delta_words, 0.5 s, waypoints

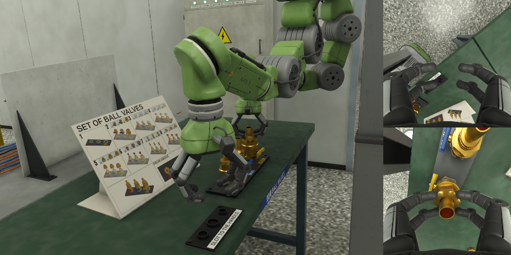R 180 429 1247, 0 100 0, -99 0 15, 31, tips 18 -24 130, 18 23 130, -18 22 130, -18 -23 130. L 13 311 592, 0 100 0, -94 0 -33, 37, tips 19 27 130, 18 -26 131, -18 -26 130, -18 26 131. Base. Camera 532, -2 29 96, 100 8 0

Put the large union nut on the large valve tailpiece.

R right 1 away 1 cw 5 close 15t500503498i500494498m500495498r500506498 L right 0 tipaway 0 close 1t500499500i500500500m500500500r500500500 B500500500
